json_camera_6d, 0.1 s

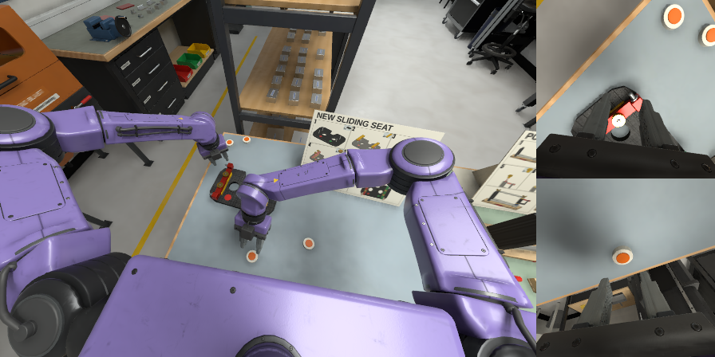R -52 208 558, -9 84 53, 94 26 -24, 42. L -197 -79 731, 1 36 93, 91 -38 14, 41. Base. Head 9 58. Camera 676, 0 -53 -85
{"right": {"position": [-0.052, 0.208, 0.558], "rotation": [0.341, -0.472, 0.813, 0.935, 0.257, -0.243], "gripper": 0.042}, "left": {"position": [-0.197, -0.079, 0.731], "rotation": [-0.406, -0.849, 0.337, 0.914, -0.381, 0.139], "gripper": 0.041}, "base": [0.000, 0.000, 0.000], "head": [0.157, 1.014]}

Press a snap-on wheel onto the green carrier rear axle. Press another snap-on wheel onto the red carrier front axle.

{"right": {"position": [-0.056, 0.244, 0.574], "rotation": [0.181, -0.453, 0.873, 0.978, 0.175, -0.112], "gripper": 0.042}, "left": {"position": [-0.196, -0.110, 0.749], "rotation": [-0.835, -0.526, 0.165, 0.551, -0.799, 0.242], "gripper": 0.041}, "base": [0.000, 0.000, 0.000], "head": [0.157, 1.014]}
